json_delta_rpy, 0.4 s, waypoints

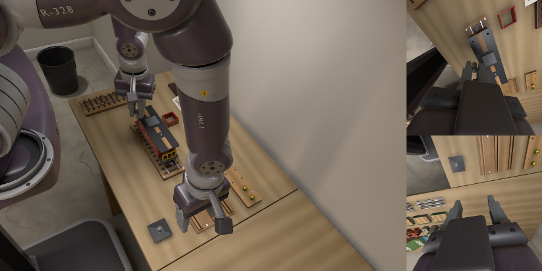R 329 -332 970, -1 0 -100, 100 -1 -1, 61. L 361 34 945, 0 1 -100, 79 -61 -1, 15. Base. Camera 128 -558 1563, 42 52 -75, 84 -54 10

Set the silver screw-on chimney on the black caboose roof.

{"right": {"position": {"x": -0.7, "y": -0.1, "z": 0.1}, "rotation": {"roll": -0.1, "pitch": 0.0, "yaw": 0.0}}, "left": {"position": {"x": 26.2, "y": -51.8, "z": -0.5}, "rotation": {"roll": -0.3, "pitch": -0.2, "yaw": 38.2}, "grip": 0.00}, "base": {"forward": -0.1, "left": 0.0, "turn_left": 0.0}}
